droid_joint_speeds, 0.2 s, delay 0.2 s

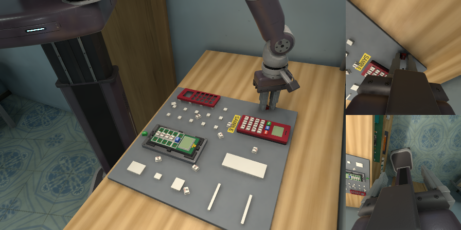R joints -21 16 29 116 0 19 21, 341 -77 287, 0 0 -100, 0 -100 0, 94. L joints 85 90 2 61 1 28 100, 106 662 29, 1 0 -100, -8 100 -1, 20. Torso joints 941. Base. Camera 716 427 572, -74 -9 -67, -1 99 -12

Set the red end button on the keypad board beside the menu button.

[0.00, 0.00, 0.00, 0.00, 0.00, 0.00, 0.00, 0.00, 0.01, 0.02, -0.01, -0.02, 0.03, 0.03, -0.04, 0.91, 0.000, 0.000, 0.000, 0.00]
